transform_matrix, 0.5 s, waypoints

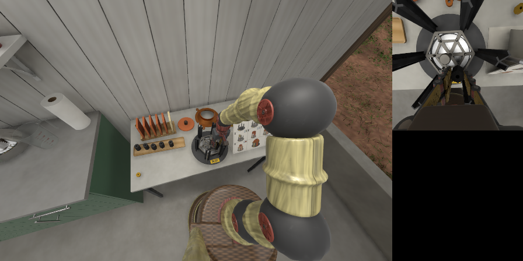R 447 63 131, -1 1 -100, 28 -96 -1, 31. Base. Camera 46 194 922, 54 1 -84, 3 -100 0
matrix: 0.960 0.280 -0.006 0.447 0.280 -0.960 0.010 0.063 -0.003 -0.011 -1.000 0.131; gripper: 0.031
base: 0.000 0.000 0.000

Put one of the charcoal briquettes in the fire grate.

matrix: 0.960 0.280 -0.006 0.449 0.280 -0.960 0.010 0.062 -0.003 -0.011 -1.000 0.126; gripper: 0.026
